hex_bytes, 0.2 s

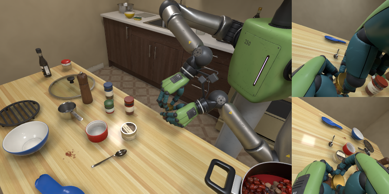R 105 440 515, -4 100 2, -93 -3 -37, 21, tips 6 29 122, 25 61 124, 8 68 125, -10 43 55, -22 42 51. L 85 485 513, -73 51 46, 53 0 85, 20, tips 11 -13 123, 17 -50 125, 6 -45 63, -10 -43 56, -22 -42 51. Camera 581, 1 61 79, 100 -2 0

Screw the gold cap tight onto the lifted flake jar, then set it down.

8138137D27F1812741EFD8008008008008008008008008008008008008008008007F681C81B7F780182FF27800800800800800800800800800800800800800800800
